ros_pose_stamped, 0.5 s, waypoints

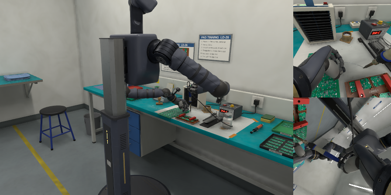R 445 -69 238, -5 100 2, -99 -5 -13, 5, tips 15 34 124, 24 55 125, 6 54 125, -10 43 56, -22 42 51. L 510 4 29, 11 -58 -81, -98 -19 0, 0, tips 17 -42 107, 19 -51 108, 7 -45 62, -10 -43 56, -22 -42 51. Base. Camera -665 -1005 579, 59 76 -28, 79 -62 -1
right_pose: {position: {x: 0.4449, y: -0.0692, z: 0.2384}, orientation: {x: -0.540, y: 0.447, z: 0.483, w: 0.524}}
right_gripper: {position: 0.0053}
right_thumb: {thumb_x: 0.0151, thumb_y: 0.0340, thumb_z: 0.1237}
right_index: {index_x: 0.0242, index_y: 0.0547, index_z: 0.1253}
right_middle: {middle_x: 0.0055, middle_y: 0.0540, middle_z: 0.1251}
right_ring: {ring_x: -0.0100, ring_y: 0.0429, ring_z: 0.0557}
right_little: {little_x: -0.0218, little_y: 0.0415, little_z: 0.0505}
left_pose: {position: {x: 0.5097, y: 0.0037, z: 0.0287}, orientation: {x: 0.733, y: -0.605, z: 0.240, w: 0.198}}
left_gripper: {position: 0.0000}
left_thumb: {thumb_x: 0.0169, thumb_y: -0.0418, thumb_z: 0.1066}
left_index: {index_x: 0.0192, index_y: -0.0512, index_z: 0.1077}
left_middle: {middle_x: 0.0067, middle_y: -0.0448, middle_z: 0.0625}
left_ring: {ring_x: -0.0100, ring_y: -0.0429, ring_z: 0.0558}
left_little: {little_x: -0.0218, little_y: -0.0417, little_z: 0.0507}
base: {forward: 0.0000, left: 0.0000, turn_left: 0.000}

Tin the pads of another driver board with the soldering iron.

right_pose: {position: {x: 0.4235, y: -0.0607, z: 0.2400}, orientation: {x: -0.540, y: 0.447, z: 0.483, w: 0.525}}
right_gripper: {position: 0.0000}
right_thumb: {thumb_x: 0.0173, thumb_y: 0.0538, thumb_z: 0.1161}
right_index: {index_x: 0.0214, index_y: 0.0435, index_z: 0.1207}
right_middle: {middle_x: 0.0052, middle_y: 0.0466, middle_z: 0.1217}
right_ring: {ring_x: -0.0101, ring_y: 0.0431, ring_z: 0.0556}
right_little: {little_x: -0.0210, little_y: 0.0416, little_z: 0.0510}
left_pose: {position: {x: 0.5099, y: 0.0036, z: 0.0285}, orientation: {x: 0.733, y: -0.605, z: 0.240, w: 0.198}}
left_thumb: {thumb_x: 0.0181, thumb_y: -0.0474, thumb_z: 0.1035}
left_index: {index_x: 0.0200, index_y: -0.0461, index_z: 0.1046}
left_middle: {middle_x: 0.0066, middle_y: -0.0445, middle_z: 0.0631}
left_ring: {ring_x: -0.0102, ring_y: -0.0432, ring_z: 0.0557}
left_little: {little_x: -0.0213, little_y: -0.0413, little_z: 0.0513}
